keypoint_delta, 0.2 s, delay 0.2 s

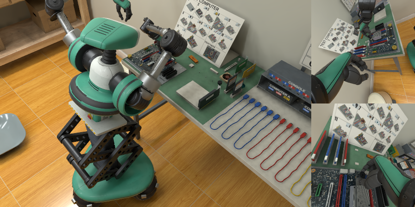R 44 1044 1381, 0 100 2, 97 0 25, 8, tips 14 31 124, 15 64 126, 7 45 63, -10 43 56, -22 41 51. L -199 939 1565, 1 100 1, -94 0 34, 13, tips 15 -33 125, 24 -61 126, 7 -61 126, -10 -41 66, -21 -39 59. Base. Camera 1964, -1 74 67, 100 1 0

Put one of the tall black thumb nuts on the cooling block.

R502503500510499513490499480t501506498i501493498m500500500r500499500l501500500 L500500500495500501504500498t500500500i500500500m500501500r500500500l500500500
